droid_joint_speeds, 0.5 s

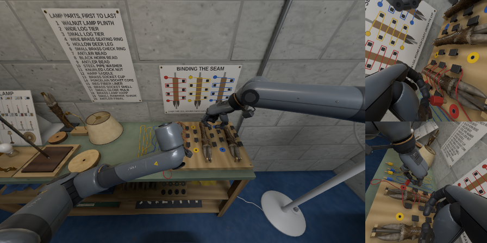R joints 97 84 -90 122 113 -44 -13, 529 -134 924, 0 0 -100, 45 89 0, 4, tips 17 32 108, 25 60 109, 6 44 75, -13 40 67. L joints 40 36 -56 125 8 -97 41, 527 53 847, 24 34 -91, -92 38 -10, 0, tips 17 -39 107, 24 -50 108, 6 -45 64, -14 -43 56. Torso joints 521. Base. Head 0 40. Camera 135 0 1286, 77 0 -64, 0 -100 0

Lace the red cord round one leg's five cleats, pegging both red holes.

[0.00, 0.00, 0.00, 0.00, 0.00, 0.00, 0.00, 0.96, 0.000, 0.000, 0.000, 0.000, 0.000, 0.000, 0.000, 0.000, 0.000, 0.000, 0.000, 0.000, -0.05, 0.03, -0.02, 0.02, -0.04, 0.04, 0.01, 1.00, 0.000, 0.000, 0.000, 0.000, 0.000, 0.000, 0.000, 0.000, 0.000, 0.000, 0.000, 0.000, 0.000, 0.000, 0.000, 0.000, 0.00, 0.00]
